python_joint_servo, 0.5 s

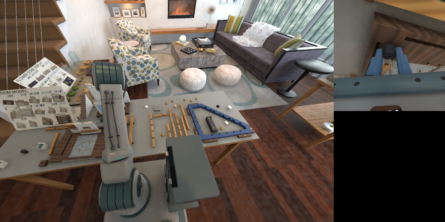R joints 91 45 24 109 20 33 -114, 303 -418 49, 43 19 -88, -40 92 0, 23. Torso joints 511. Base. Head -97 49. Camera -87 73 739, -8 -66 -75, -99 12 0
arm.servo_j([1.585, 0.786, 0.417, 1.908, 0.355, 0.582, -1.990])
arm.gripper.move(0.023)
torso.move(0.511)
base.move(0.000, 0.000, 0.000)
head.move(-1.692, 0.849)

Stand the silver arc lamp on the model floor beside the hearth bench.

arm.servo_j([1.592, 0.784, 0.422, 1.926, 0.358, 0.566, -1.997])
arm.gripper.move(0.000)
head.move(-1.691, 0.849)
